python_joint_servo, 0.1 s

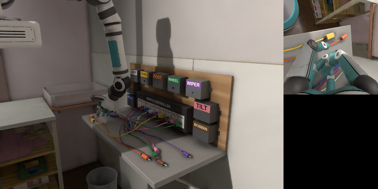R joints -4 78 93 -117 -45 94, 448 188 48, -26 61 -75, 87 48 9, 17, tips 0 -19 146, -20 6 98, 10 13 147, -8 11 147, 10 3 129. Torso joints 970. Base. Camera 85 -833 415, 51 83 -24, 85 -53 -2
arm.servo_j([-0.075, 1.366, 1.624, -2.047, -0.783, 1.635])
arm.gripper.move(0.017)
arm.move_thumb(0.000, -0.019, 0.146)
arm.move_index(-0.020, 0.006, 0.098)
arm.move_middle(0.010, 0.013, 0.147)
arm.move_ring(-0.008, 0.011, 0.147)
arm.move_little(0.010, 0.003, 0.129)
torso.move(0.970)
base.move(0.000, 0.000, 0.000)

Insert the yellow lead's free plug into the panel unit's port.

arm.servo_j([-0.090, 1.363, 1.677, -1.929, -0.752, 1.563])
arm.move_thumb(0.000, -0.018, 0.146)
arm.move_index(-0.020, 0.006, 0.099)
arm.move_middle(0.010, 0.013, 0.146)
arm.move_ring(-0.008, 0.012, 0.147)
arm.move_little(0.009, 0.003, 0.129)
